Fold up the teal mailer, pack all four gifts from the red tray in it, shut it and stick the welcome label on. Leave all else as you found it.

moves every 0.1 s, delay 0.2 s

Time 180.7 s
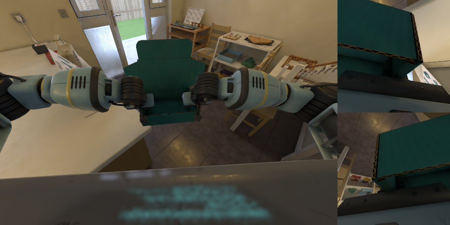C549 R528601350495587549401500489009e605553302 L470601345495587549401501488009e399542298 E497549

hold
B503498499
B508495499
B514490497
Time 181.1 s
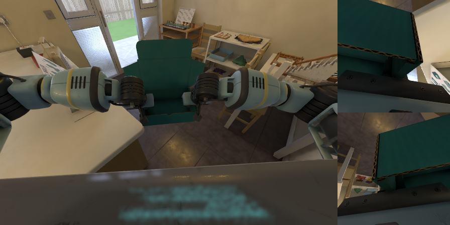C549 R528600350495587549401500489009e605553303 L470601345495587550401501488009e399542298 E497549

B520485496
B525481495
B530477493
B536474492
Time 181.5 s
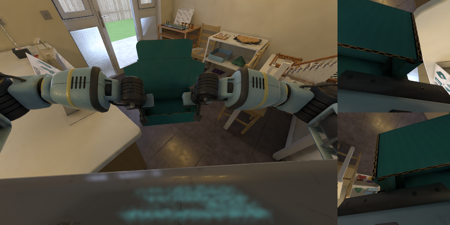C549 R528600350495587549401500489009e605553303 L470601345495587550401501489009e399542298 E497549

B540471492
B544468491
B546465490
B549463490
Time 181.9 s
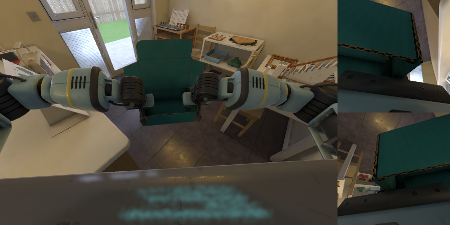C549 R528601350495587549401500489009e605553302 L470601345495587550401501489009e399542298 E497549

B550462490
B551462490
B552462489
B553461489
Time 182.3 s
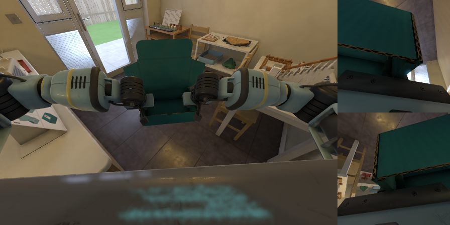C549 R528601350495587549401500489009e605553302 L470601345495587549401501489009e399542298 E497549

B552462489
B550463490
B547465490
B544467491
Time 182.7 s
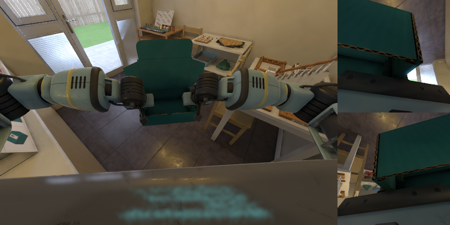C549 R528601349495587549401500489009e605553302 L470601345495587549401501488009e399542298 E497549

B541469491
B537473492
B532476493
B527480495
